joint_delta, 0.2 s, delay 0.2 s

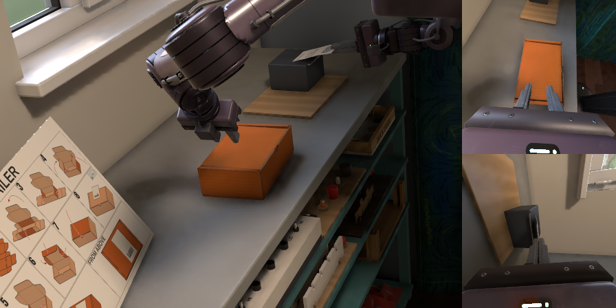R joints 5 68 -78 79 64 -4 -12, 447 -474 113, 98 -5 -18, 18 1 98, 0. L joints 54 55 -83 99 -41 5 42, 452 102 132, 10 -63 -77, -99 -15 0, 30. Torso joints 946. Base. Camera -320 1284 774, 49 -76 -44, -87 -48 -14

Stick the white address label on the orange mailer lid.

R441624476707566460424500 L500500500499500501499500 B500500500
